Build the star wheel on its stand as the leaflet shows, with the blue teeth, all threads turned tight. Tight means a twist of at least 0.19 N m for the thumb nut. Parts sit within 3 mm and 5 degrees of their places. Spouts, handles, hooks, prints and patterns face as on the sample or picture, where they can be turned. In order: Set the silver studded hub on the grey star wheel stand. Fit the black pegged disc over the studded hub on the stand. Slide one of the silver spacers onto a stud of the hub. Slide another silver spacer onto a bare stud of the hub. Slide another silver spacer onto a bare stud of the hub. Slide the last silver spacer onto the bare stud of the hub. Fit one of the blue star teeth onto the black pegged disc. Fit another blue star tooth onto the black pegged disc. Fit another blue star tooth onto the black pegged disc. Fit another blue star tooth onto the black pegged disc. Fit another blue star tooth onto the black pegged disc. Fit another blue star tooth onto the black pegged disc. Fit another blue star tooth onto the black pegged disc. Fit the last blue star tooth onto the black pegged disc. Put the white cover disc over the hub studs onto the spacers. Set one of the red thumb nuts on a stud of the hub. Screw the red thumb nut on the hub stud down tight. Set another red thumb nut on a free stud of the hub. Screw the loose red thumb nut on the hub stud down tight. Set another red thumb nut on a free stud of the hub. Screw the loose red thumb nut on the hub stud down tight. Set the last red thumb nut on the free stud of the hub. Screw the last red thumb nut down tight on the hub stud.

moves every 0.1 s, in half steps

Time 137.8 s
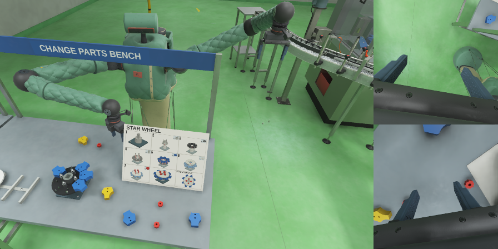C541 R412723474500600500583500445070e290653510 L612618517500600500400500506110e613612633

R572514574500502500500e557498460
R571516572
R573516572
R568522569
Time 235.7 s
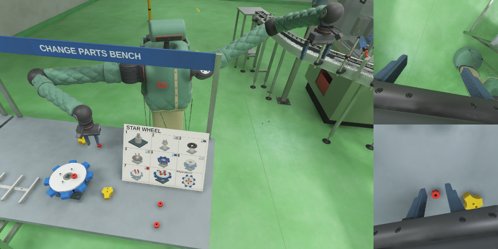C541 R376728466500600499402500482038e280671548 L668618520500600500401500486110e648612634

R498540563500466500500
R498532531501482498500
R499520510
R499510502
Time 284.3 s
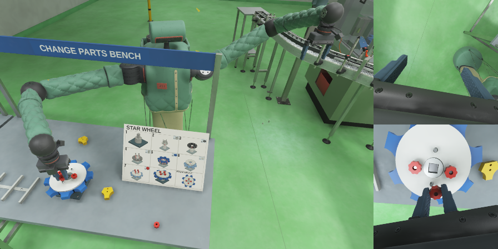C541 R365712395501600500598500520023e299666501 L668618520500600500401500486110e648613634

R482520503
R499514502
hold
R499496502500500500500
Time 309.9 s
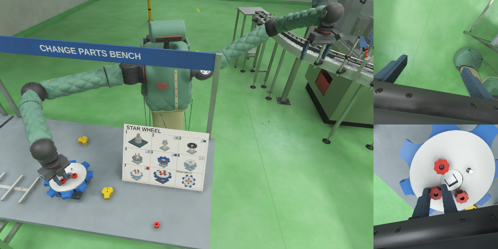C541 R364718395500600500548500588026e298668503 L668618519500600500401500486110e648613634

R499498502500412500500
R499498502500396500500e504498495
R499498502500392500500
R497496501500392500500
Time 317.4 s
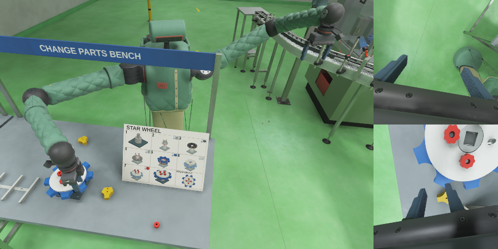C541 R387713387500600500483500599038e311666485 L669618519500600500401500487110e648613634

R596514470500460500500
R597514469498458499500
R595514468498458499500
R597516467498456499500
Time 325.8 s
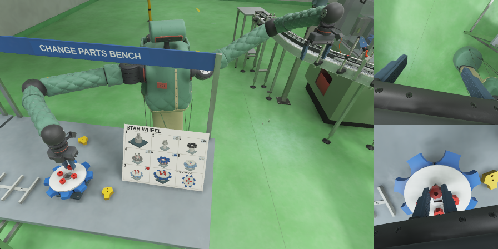C541 R368714413500600500600500495023e292669514 L668618519500600500401500486110e648613634

hold
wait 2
R499500504
R499504504e504494495
R499508504
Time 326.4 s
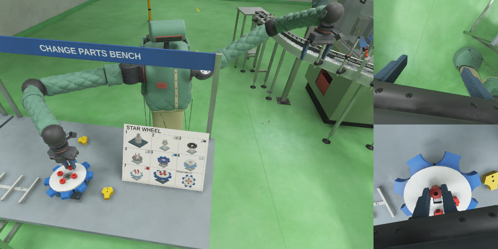C541 R368715413500600500600500495023e292669514 L668618519500600500401500486110e648613634

R499510502
R499510502
hold
hold
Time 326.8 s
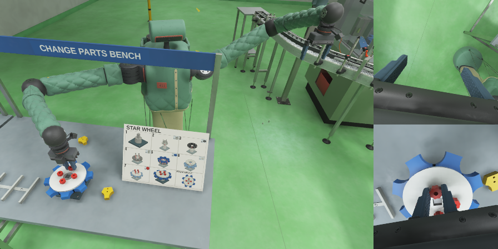C541 R368717413500600500600500495023e292669514 L668618519500600500401500487110e648613634

R499502502500510500500
R499504502500528500500
R499504502500562500500
R497504501500594500500
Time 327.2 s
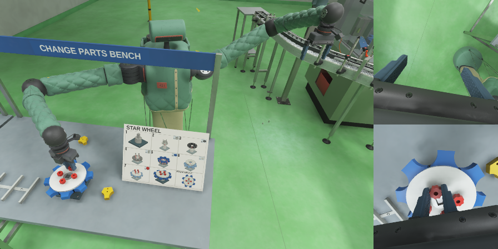C541 R368717413500600500593500464023e292669514 L668618520500600500401500486110e648613634

R497504501500610500500
R497504501500614500500e504498495
R497504501500616500500
R497504503500616500500
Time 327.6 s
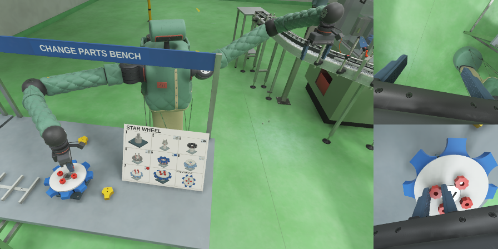C541 R368717413500600500536500407023e292669514 L669618520500600500401500486110e648613634

R497504503500616500500
R497504503502616501500e504498493 Le501498492
R497504503502616501500
R496504505500616500500
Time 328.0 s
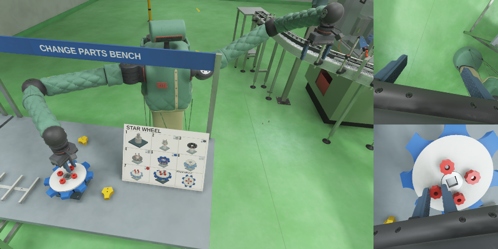C541 R368717413500600500455500411023e292669514 L668618519500600500401500486110e648613634

R496504505500616500500
R496504505502616501500e504498495
R498504506503616499500
R498504506501618498500
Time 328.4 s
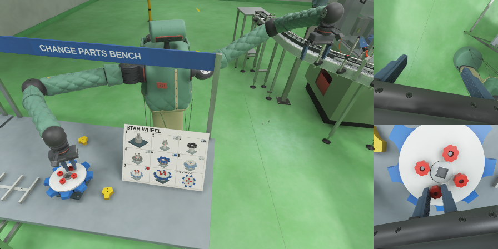C541 R368717412500600500404500473023e292669514 L668618519500600500401500487110e648613634

R498504506500616500500
R498504506501616498500e503498497
R500502506501616498500
R500502506502616501500
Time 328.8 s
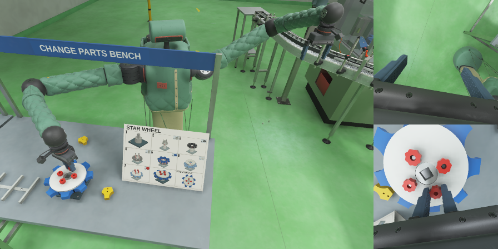C541 R367717412500600499416500554023e292668514 L668618519500600500401500487110e648613634

R500502506501616498500
R500502506501618498500e504498495
R500502506500616500500
R503502505500614500500
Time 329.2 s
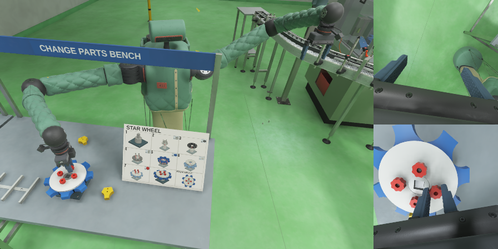C541 R367717413500600499474500597023e292668514 L668618519500600500401500486110e648613634

R503502505501614498500
R503502505501608498500
R501502504500568500500e504498495
R501502503500528500500
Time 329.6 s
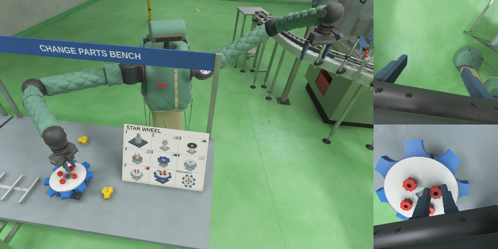C541 R367717413500600500542500591023e292669514 L668618519500600500401500487110e648613634

hold
hold
R501500503501494498510
R501500503501482498500
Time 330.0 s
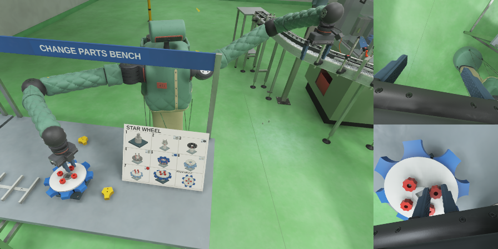C541 R367717413500600500542500591023e292668514 L668618519500600500401500487110e648613634

R501500503500448500500
R501498503500414500500
R499498504500398500500
R499498504500394500500e504496495
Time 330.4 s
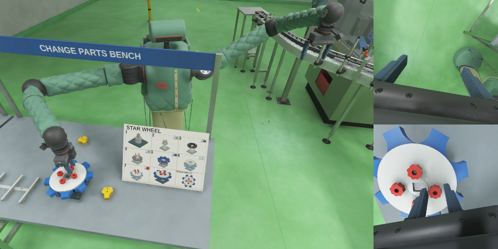C541 R368717413500600500481500598033e292669514 L668618519500600500401500486110e648613634

R497498501500394500500
R499496502501392498500
R499498502501394498500
R499498502498390499500e504498495
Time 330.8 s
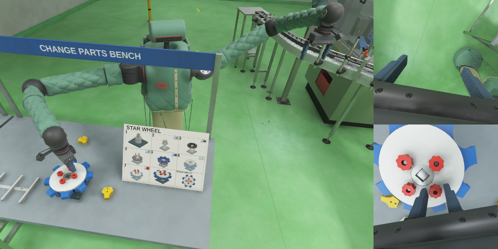C541 R368717413500600500417500556033e292669514 L668618519500600500401500486110e648613634

R497498501498390499500
R497496501500392500500
R499498502500394500500
R499500502500394500500
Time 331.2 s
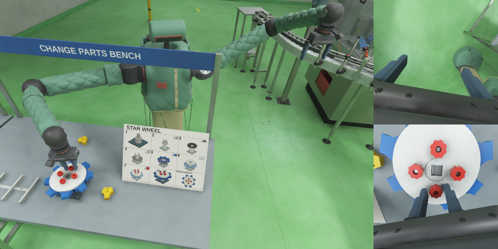C541 R368717413500600500402500481033e292669514 L668618519500600500401500486110e648613634

R499498502500394500500e504496495
R499496502500392500500
R499496502500394500500
R499500502500394500500
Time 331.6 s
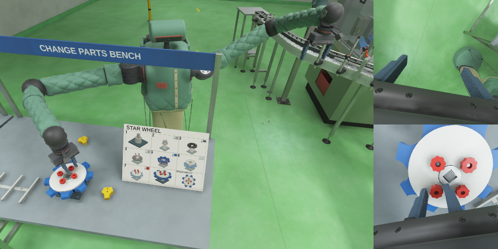C541 R368717413500600500445500416033e292669514 L668618519500600500401500486110e648613634

R497500501501394498500
R497498501501394498500e503496497
R497498501500392500500
R499496502498392499500
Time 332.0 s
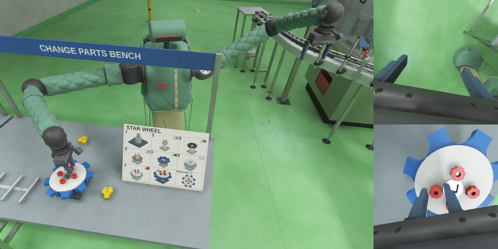C541 R368717413500600500510500400033e292669514 L668618519500600500401500486110e648613634

R499498504500392500500
R499498502500390500500
R499498502500392500500e504496495
R499498502500394500500
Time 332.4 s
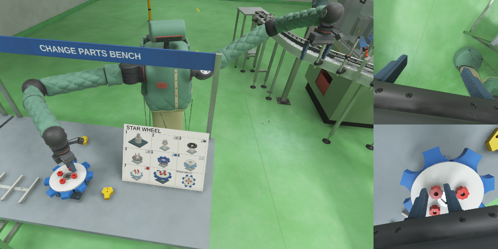C541 R368717413500600500584500445033e292669514 L668618519500600500401500486110e648613634

R497496501500396500500
R499498502500394500500
R499498502500392500500
R499498502500398500500e504498495
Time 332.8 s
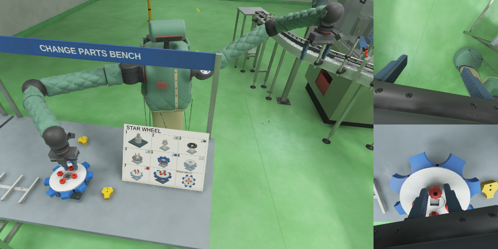C541 R368717413500600500598500520033e292670514 L668618519500600500401500486110e648613634

R497498501500436500500
R497498501500476500500
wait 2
R499496502
hold
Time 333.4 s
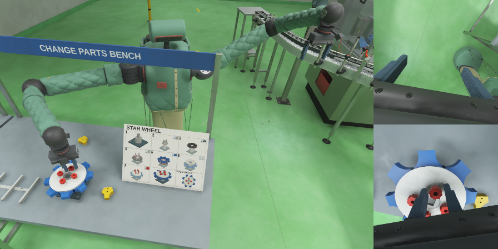C541 R368717413500600500592500538033e292669514 L668618519500600500401500486110e648613634

hold
R499496504
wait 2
R497498501
hold
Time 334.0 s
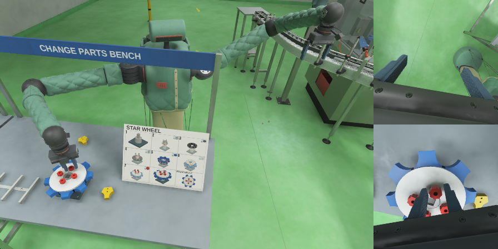C541 R368717413500600500593500538033e292669514 L668618519500600500401500486110e648613634

R499498502500504500467
R499498502500508500500
R499498502500532500500
R499498502500570500500
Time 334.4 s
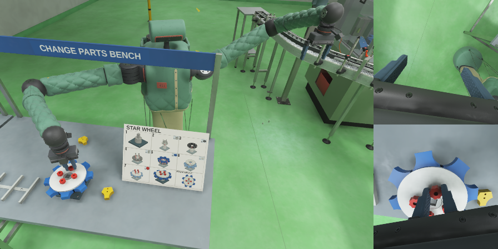C541 R368717413500600500598500521023e292669514 L668618519500600500401500486110e648613634

R499498502500598500500
R499498502500606500500e504498495
R497498501500608500500
R497498501500608500500
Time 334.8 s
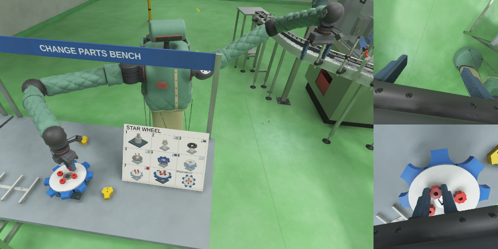C541 R368717413500600500585500447023e292669514 L668618519500600500401500486110e648613634

R497498501500608500500
R497498503500608500500e502496494 Le501496490
R497498503500610500500
R497496503500606500500
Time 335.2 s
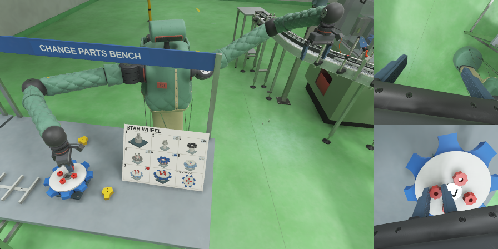C541 R368717413500600500522500402023e292669514 L668618519500600500401500486110e648613634

R497496503500606500500
R497496503500608500500e504498495
R499496504500608500500
R499496504500606500500
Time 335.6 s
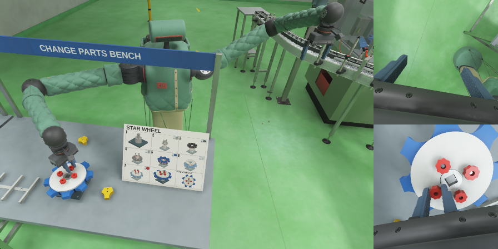C541 R368717413500600500447500415023e292669514 L668618519500600500401500486110e648613634

R498496506500608500500
R500496506500608500500e504498493
R500496506502608501500
R500496506502606501500
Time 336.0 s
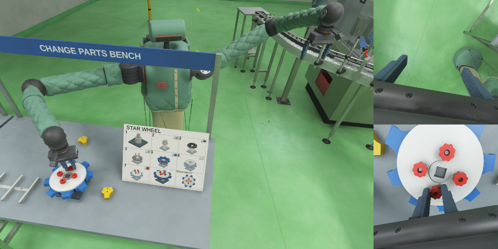C541 R367717413500600500402500478023e291669514 L668618519500600500401500486110e648613634

R500496506500608500500
R502496507500608500500e504496493 Le502498488
R502496507502606501500
R502496507502608501500
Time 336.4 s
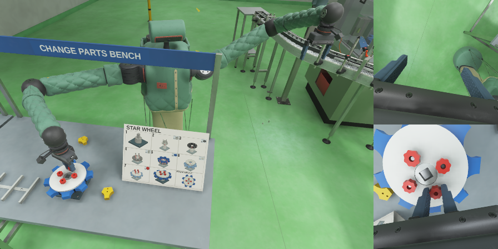C541 R367717413500600499411500545023e291669514 L668618519500600500401500487110e648613634

R502496507501608498500
R502496507501606498500e504496495
R504496506503606499500
R504496506503608499500
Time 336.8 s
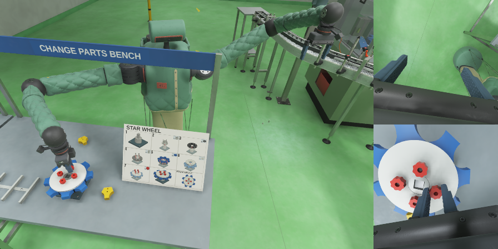C541 R367717413500600500479500598023e291668514 L668618519500600500401500486110e648613634

R503496505501606498500
R503496505501606498500
R503496505500584500500
R501496504500542500500e504496493
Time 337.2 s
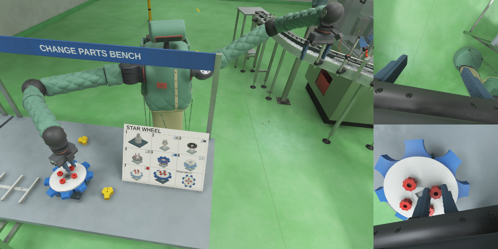C541 R367717413500600500540500592023e292669514 L668618519500600500401500486110e648613634

hold
hold
hold
R501496503501490498510
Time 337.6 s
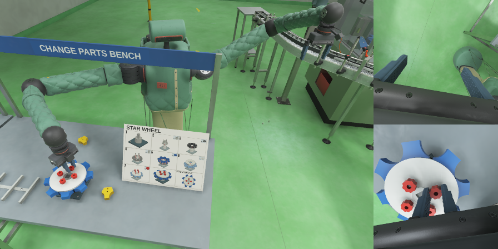C541 R367717413500600500545500589023e292668514 L668618519500600500401500486110e648613634

R501498503501476498500
R501500503500440500500
R499500502500406500500
R499498502500390500500e504500493
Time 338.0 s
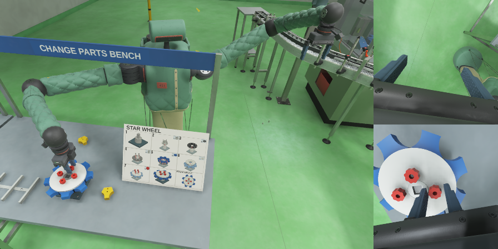C541 R368717413500600500496500600033e292669514 L668618519500600500401500486110e648613634

R499498502500388500500
R499496502500384500500
R499498504500384500500e504498495
R497498501498388499500
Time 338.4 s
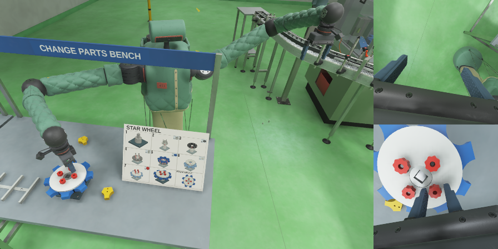C541 R368717413500600500423500564033e292669514 L668618519500600500401500487110e648613634

R497498501498384499500
R499498502500386500500
R499498502500388500500e504498493
R499498502500386500500
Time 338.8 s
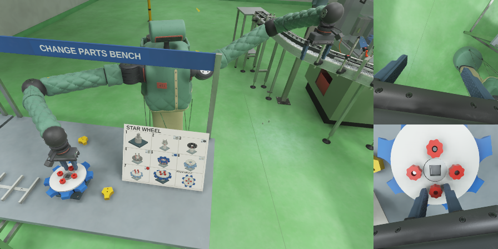C541 R368717413500600500400500496033e292669514 L668618519500600500401500486110e648613634

R499496502500386500500
R499498502500386500500
R497498501500386500500e504496495
R497498501500386500500
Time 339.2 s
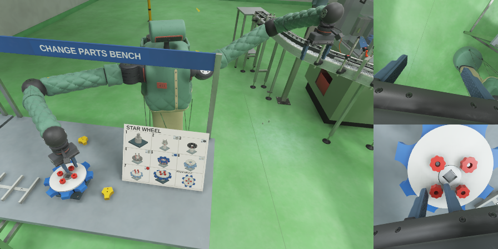C541 R368717413500600500444500417033e292669514 L668618519500600500401500486110e648613634

R499496502500388500500
R499498502500384500500
R499498502500384500500
R497498501500384500500e504498495
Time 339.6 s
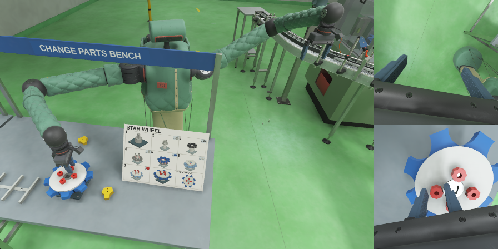C541 R368717413500600500525500403033e292669514 L668618519500600500401500486110e648613634

R497498501500384500500
R499496502500386500500
R499498504500386500500
R499498502500386500500e504498495
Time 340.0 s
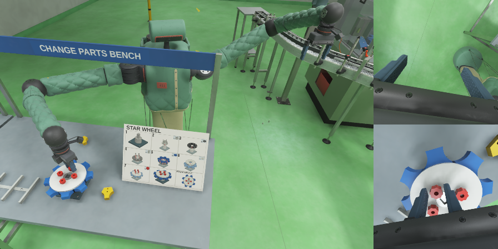C541 R368717413500600500588500453033e291669514 L668618519500600500401500487110e648613634

R499500502500386500500
R499498502500384500500
R497498501500396500500
R497498501500434500500
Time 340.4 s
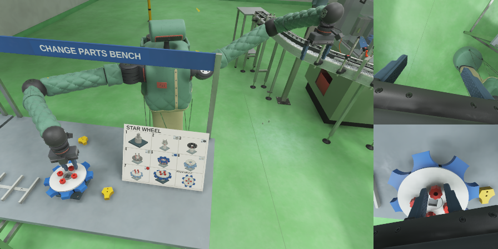C541 R368717413500600500597500523033e291670514 L668618519500600500401500487110e648613634

R499498502500474500500
hold
hold
R497496501500510500467
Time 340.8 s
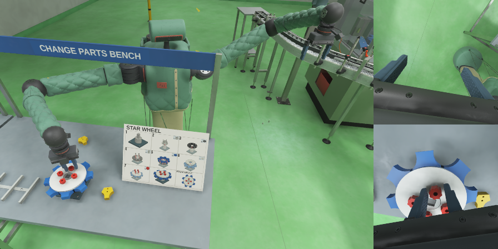C541 R368717413500600500594500533033e292670514 L668618519500600500401500486110e648613634

R497496501500524500500
R499498502500558500500e504494493 Le501498492
R499498502500594500500
R499498502500610500500
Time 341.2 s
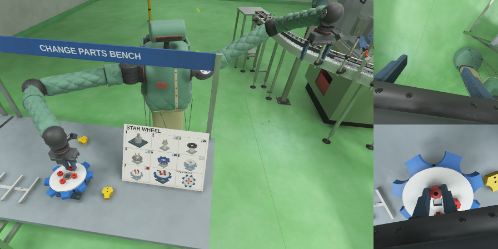C541 R368717413500600500599500483023e292669514 L668618519500600500401500486110e648613634

R499498502500614500500
R497498501500612500500e504498495
R497498503500614500500
R497498503500616500500
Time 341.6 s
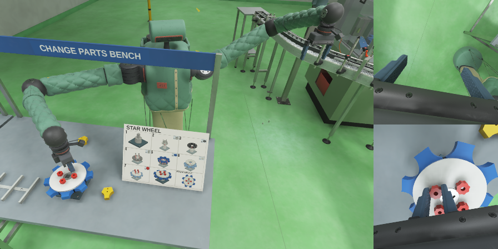C541 R368717413500600500554500416023e292669514 L668618519500600500401500486110e648613634

R499498504500616500500
R499498504500614500500e504498495
R499498504500614500500
R499498504500612500500
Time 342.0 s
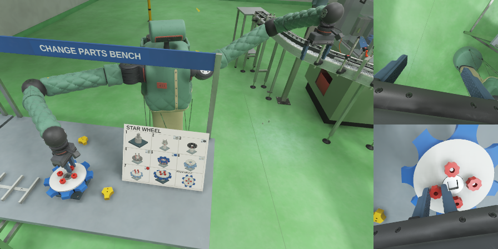C541 R368717413500600500474500403023e292669514 L668618519500600500401500486110e648613634

R499498504500614500500e504500493
R498498506500616500500
R498498506500614500500
R498498506500614500500e504498495
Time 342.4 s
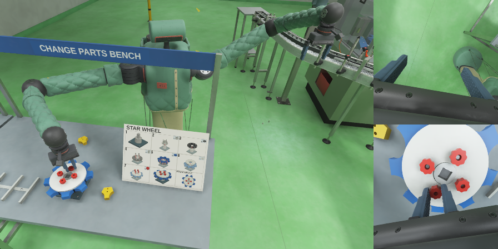C541 R368717413500600500411500455023e292669514 L668618519500600500401500486110e648613634

R498498506500616500500
R500498506500614500500
R500498506500614500500
R500496506500614500500e504496495
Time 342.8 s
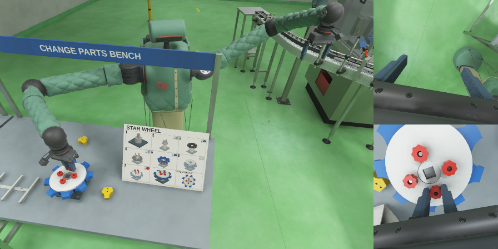C541 R367717413500600500403500526023e292669514 L668618519500600500401500487110e648613634

R500496506500614500500
R502496507500614500500
R502496507500616500500
R503496505500616500500e504498493
